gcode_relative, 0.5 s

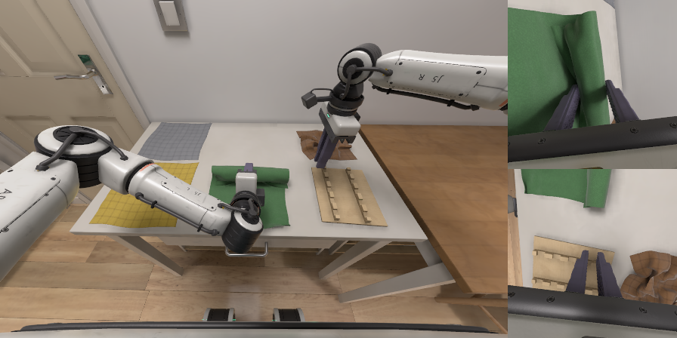R 510 -200 896, -2 0 -100, 100 -2 -2, 16. L 502 17 841, 89 -2 -45, 45 -4 89, 50. Base. Head 0 48. Camera 149 0 1262, 67 0 -74, 0 -100 0

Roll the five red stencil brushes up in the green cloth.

T1 G91 G1 X7.3 Y64.9 Z1.1 A-0.2 B8.1 C-0.5 S54.2
T2 G91 G1 X0.0 Y0.0 Z0.0 A0.0 B0.0 C0.0 S47.2
